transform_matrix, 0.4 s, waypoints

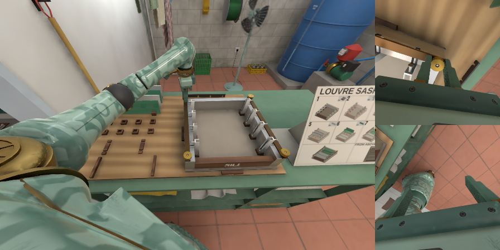R 402 -363 1058, -1 -1 -100, -1 -100 1, 110. L 620 319 864, -1 -1 -100, 75 66 -1, 25. Base. Head 32 49. Camera 190 41 1243, 56 34 -75, 52 -85 0
right matrix: 1.000 -0.007 -0.007 0.402 -0.007 -1.000 -0.007 -0.363 -0.007 0.007 -1.000 1.058; gripper: 0.110
left matrix: -0.656 0.755 -0.006 0.620 0.755 0.656 -0.010 0.319 -0.004 -0.011 -1.000 0.864; gripper: 0.025
base: 0.000 0.000 0.000
head: 0.550 0.851

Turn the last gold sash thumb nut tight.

right matrix: 1.000 -0.007 -0.007 0.402 -0.007 -1.000 -0.007 -0.364 -0.007 0.007 -1.000 1.058
left matrix: -0.653 0.757 -0.007 0.620 0.757 0.653 -0.011 0.318 -0.004 -0.012 -1.000 0.865; gripper: 0.035
